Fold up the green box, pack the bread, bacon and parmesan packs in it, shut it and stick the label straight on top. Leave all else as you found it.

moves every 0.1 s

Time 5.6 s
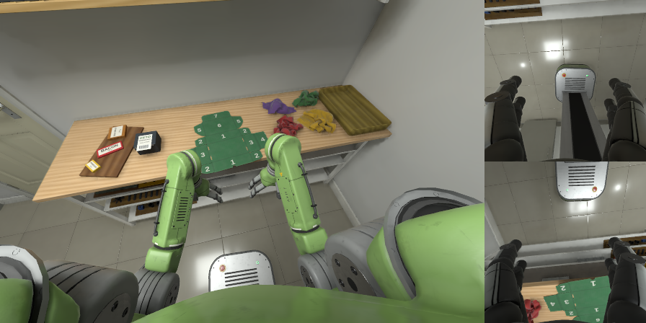C556 R529649318500600500401500487126t518426647i518574647m482574647r482426647e550614249 L461659312500600500599500513126t518574647i518426647m482426647r482574647e452617238

R500500499 L500500499
R500497499 L500497499
R500490499e500491500 L500490499e500491500
R500484499e500485500 L500484499e500484500
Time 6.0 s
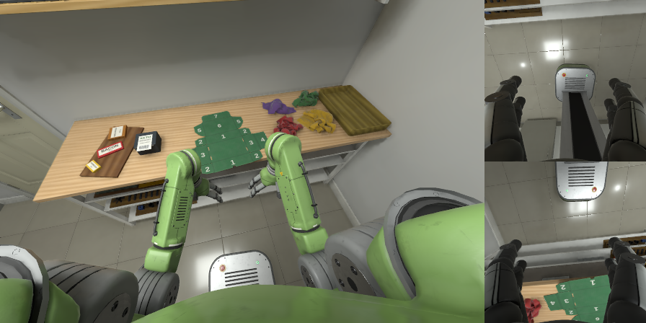C556 R529648318500600500401500487126t518426647i518574647m482574647r482426647e550613249 L461658312500600500599500513126t518574647i518426647m482426647r482574647e452617238

R500483499e500484500 L500484499e500483500
R500490499e500490500 L500490499e500490500
hold
hold
hold
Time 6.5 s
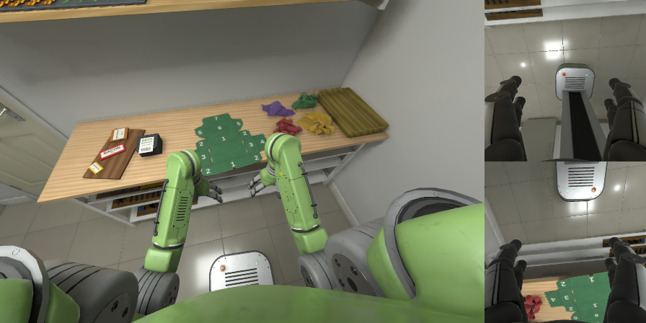C556 R529648318500600500401500487126t518426647i518574647m482574647r482426647e550613249 L461659312500600500599500513126t518574647i518426647m482426647r482574647e452617239

B504499501
B513496504
B525491508
B537487511
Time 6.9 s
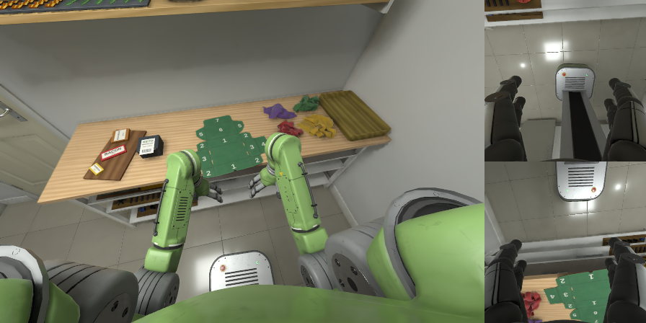C556 R530647319500600501401500487126t518426647i518574647m482574647r482426647e551614250 L462658313500600501599500513126t518574647i518426647m482426647r482574647e452617240

B546484514
B553482516
B555481516
B554482516
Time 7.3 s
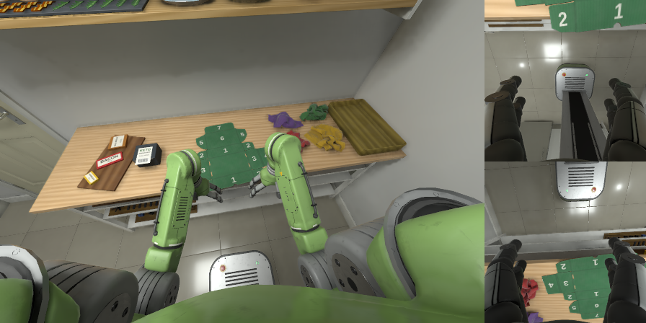C556 R529648318500600500401500487126t518426647i518574647m482574647r482426647e549613245 L461659312500600500599500513126t518574647i518426647m482426647r482574647e451617235

B548484515
B541487513
B530490509
B518494505
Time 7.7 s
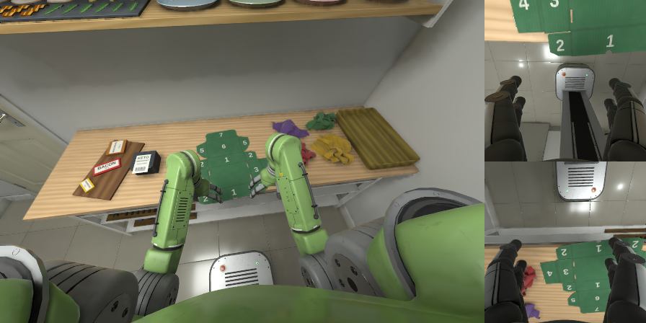C556 R529648317500600500401500487126t518426647i518574647m482574647r482426647e550613246 L461659311500600499599500513126t518574647i518426647m482426647r482574647e451617235

hold
hold
hold
hold
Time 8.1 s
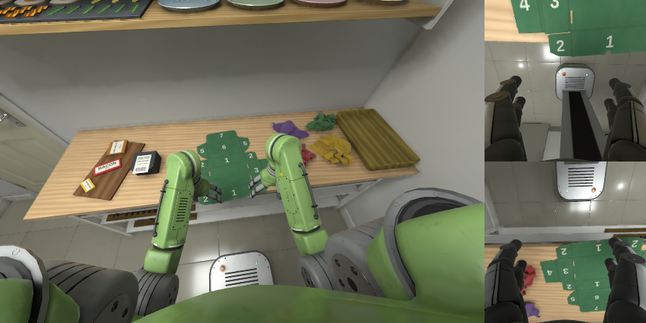C556 R529648318500600501401500487126t518426647i518574647m482574647r482426647e550613250 L461658312500600500599500513126t518574647i518426647m482426647r482574647e452617239

hold
hold
hold
hold
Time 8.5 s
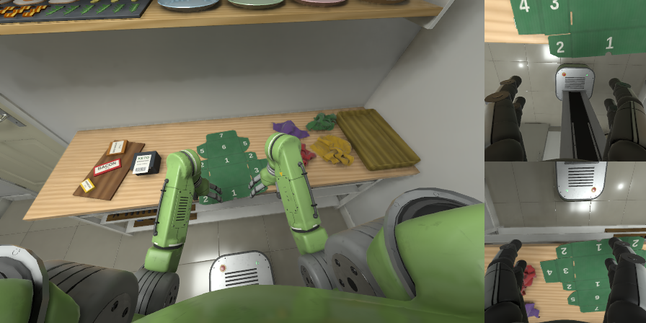C556 R529648318500600500401500487126t518426647i518574647m482574647r482426647e550613249 L461659312500600500599500513126t518574647i518426647m482426647r482574647e452617238

hold
R500499497
R499500499 Lt500498500i500502500m500502500r500498500
R495504506 L500503501502494498500t500493500i500507500m500507500r500493500
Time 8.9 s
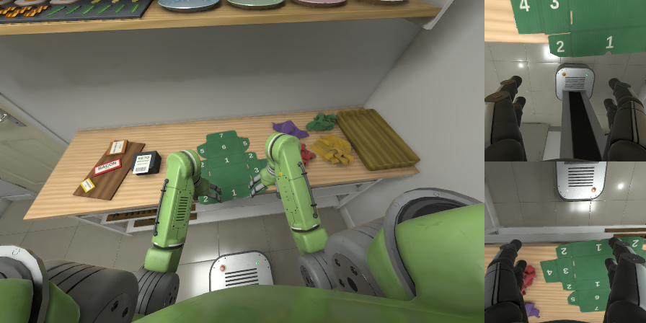C556 R529648319500600500401500487126t518426647i518574647m482574647r482426647e550614250 L461659312500600500599500514126t518573647i518427647m482427647r482573647e452617239

R490510513500499500500 L501507504504487497500t500488500i500512500m500512500r500488500
R487514517501499500500 L502510505506484496500t500489500i500511500m500511500r500489500
R485515519501499500500 L502511504507483495500t500491500i500511500m500511500r500489500
R485515518501499500500 L502511503507483495500t500494500i500511500m500511500r500489500
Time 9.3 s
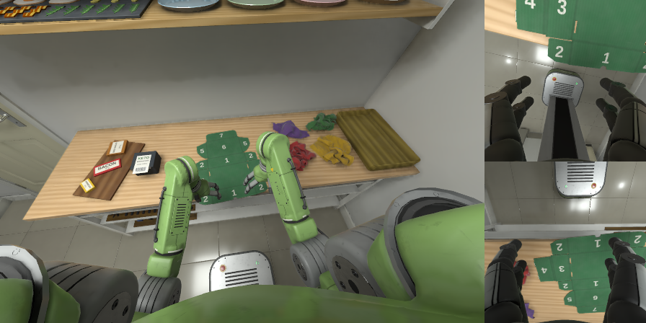C556 R523654326500600501401501485126t518426647i518574647m482574647r482426647e548618256 L462663314505599509593492536101t518559647i518442647m482442647r482558647e452624236

R486514517501499501500e494510516 L502510503506482495500t500495500i500511500m500511500r500489500e499509494
R486514516502498501500 L502511503506482495500t500495500i500511500m500511500r500489500
R486514517 L503512503507483495500t500494500i500504500m500504500r500496500
R486514517e493505514 L503513503507483495500t500492500i500504500m500504500r500496500
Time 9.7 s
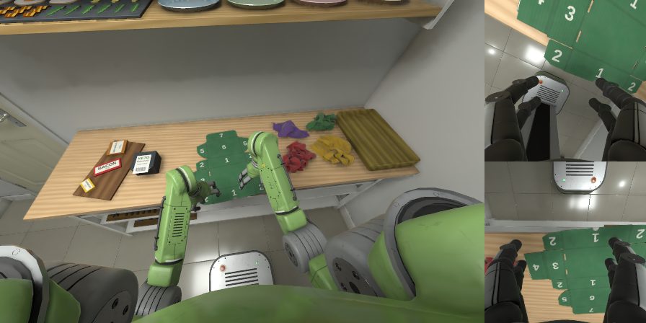C556 R518660333500600502401500484126t518426647i518574647m482574647r482426647e545622264 L463668316509598520580481557084t518552647i518452647m482452647r482548647e451629231

R486514518501499501500 L503513503506483495500t500496500
R486514517 L503515503506482495500t500492500i500520498m500520498r500480498
R486514517502499500500 L503515503507482495500t500500499i500501500m500501500r500499500
R486514517502499500500 L503516503507483495500t500497500i500503500m500503500r500497500
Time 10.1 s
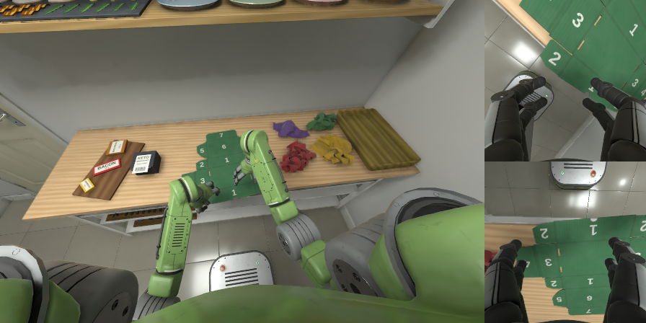C556 R512666341500600503402501482126t518426647i518574647m482574647r482426647e541624270 L464673318509595531562470573069t518546647i518461647m482461647r482539647e451633226

R486514517 L504516503506483496500t500500499i500492500m500492500r500508500
R486514517501499501500 L504517503506483496500t500499500i500495500m500495500r500505500
R487514517502498501500 L504517503506482495500
R487514517 L504517503507482495500
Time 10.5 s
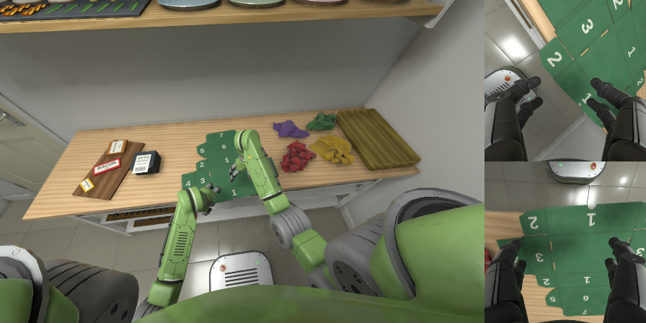C556 R506672349499600504402500480126t518426647i518574647m482574647r482426647e538626277 L466681320506591540540461583075t518546646i518455647m482455647r482545647e449636221

R487514517 L504516503507483495500
R486514518501499501500 L503517503507483495500
R486514517 L503517504506482495500
R486514517502499500500 L504517504506482495500
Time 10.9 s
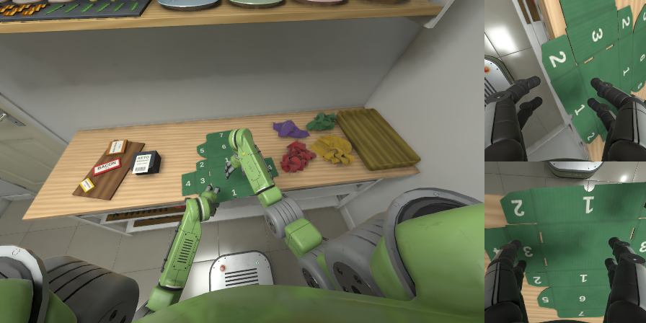C556 R500678356499600504402500479126t518426647i518574647m482574647r482426647e534626284 L467688323501587550515451586075t518546646i518455647m482455647r482545647e447638217

R486514517502499500500 L504516504507483495500
R487514518502498501500 L504517503507483495500
R487513517 L504517503506483495500
R491509511 L504511502504488497500
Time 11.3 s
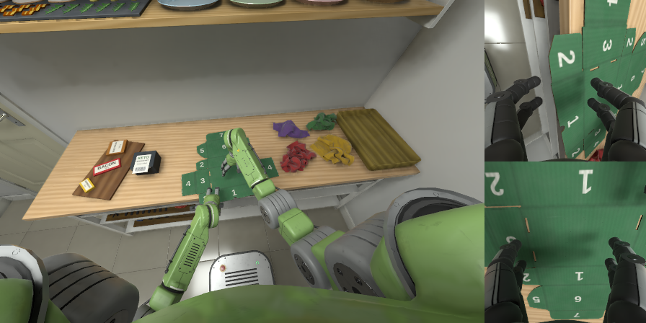C556 R494684364499600506403500477126t518426647i518574647m482574647r482426647e530626290 L469695324494582556492443582075t518546646i518455647m482455647r482545647e444640217

L502504500
hold
hold
hold
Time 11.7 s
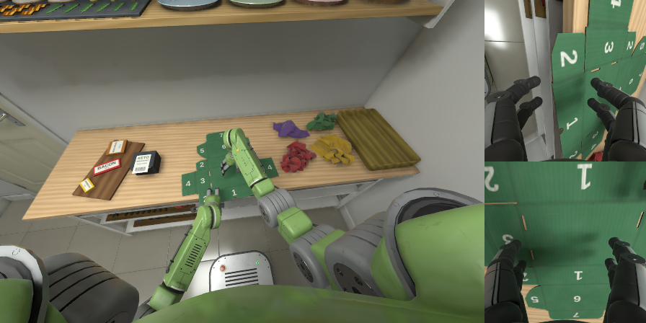C556 R494685364498600506403500477126t518426647i518574647m482574647r482426647e529625291 L469695324493582557490443581075t518546646i518455647m482455647r482545647e444640218

hold
hold
hold
R501499499
hold
